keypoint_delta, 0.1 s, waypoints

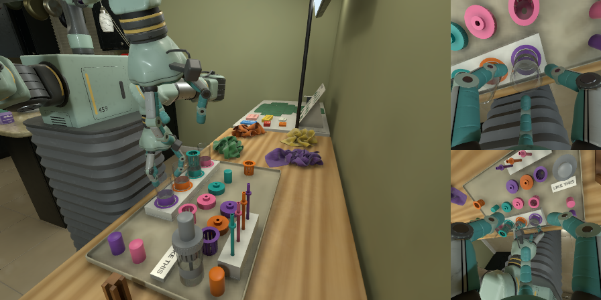R -94 107 387, 12 95 30, -95 19 -24, 71, tips 0 -44 146, 38 22 147, -38 22 146. L -190 302 536, 0 100 0, -19 0 -98, 63, tips 0 40 146, 34 -20 147, -35 -20 146. Base. Camera 431, -1 39 92, 100 2 0

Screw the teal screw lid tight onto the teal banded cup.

R469478505496423599558500534t500500500i501500500m500500500 L552465533533501491468501509t500504500i505497500m497498500 B500500500
